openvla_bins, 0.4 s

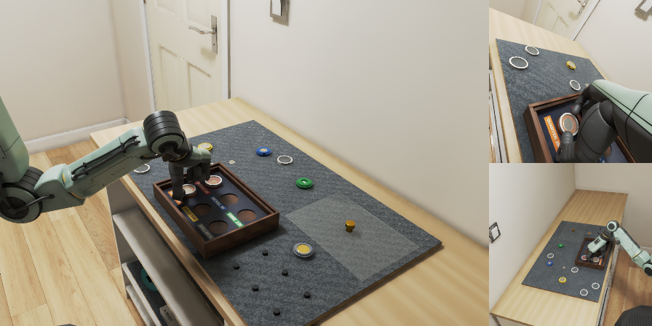R -142 70 1088, -1 85 52, 35 -49 80, 22, tips 23 27 129, 23 84 131, 8 53 77, -14 51 68. Base. Camera 674, 1 -85 -52

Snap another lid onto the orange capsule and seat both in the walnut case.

128 128 128 128 128 128 53 128 123 129 127 133 129 128 128 128 128 128 128 128 128 128
